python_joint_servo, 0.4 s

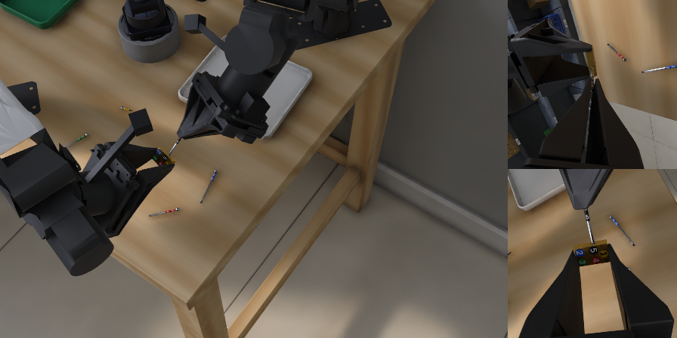R joints 22 21 106 60 44 84, 300 -38 890, -36 63 -69, 90 44 -7, 30. L joints 38 -7 126 19 68 52, 284 5 921, 27 -68 -69, 1 71 -70, 4. Camera 826 -34 1676, -51 12 -85, 28 96 -3
right.servo_j([0.384, 0.373, 1.852, 1.055, 0.771, 1.474])
right.gripper.move(0.030)
left.servo_j([0.662, -0.128, 2.202, 0.326, 1.192, 0.910])
left.gripper.move(0.004)

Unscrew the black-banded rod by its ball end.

right.servo_j([0.383, 0.373, 1.852, 1.055, 0.774, 1.474])
right.gripper.move(0.020)
left.servo_j([0.635, -0.182, 2.346, 0.231, 1.179, 1.623])
left.gripper.move(0.000)
